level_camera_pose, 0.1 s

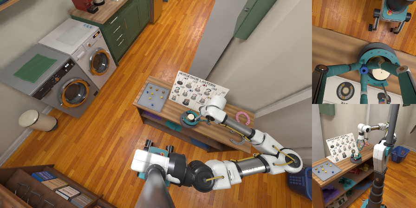R 336 867 266, 0 100 0, -79 0 61, 14, tips 0 -13 199, 11 6 199, -13 7 199. Base. Camera 1014, 0 91 42, 100 1 0
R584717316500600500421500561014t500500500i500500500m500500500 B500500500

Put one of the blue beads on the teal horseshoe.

R584721316500600500421500561000t500505499i492496498m507496497
